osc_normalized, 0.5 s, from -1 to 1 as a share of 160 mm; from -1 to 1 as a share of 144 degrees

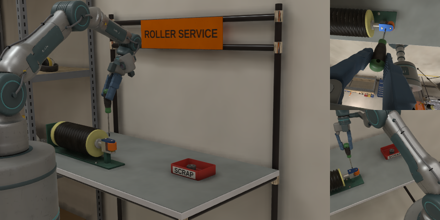R 643 -13 301, -36 24 -90, -58 -81 2, 31. Base. Camera -959 -972 573, 90 40 -18, 40 -92 -2

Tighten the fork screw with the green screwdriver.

[0.021, 0.122, -0.044, 0.000, -0.003, 0.000, 0.50, 0.000, 0.000, 0.000]
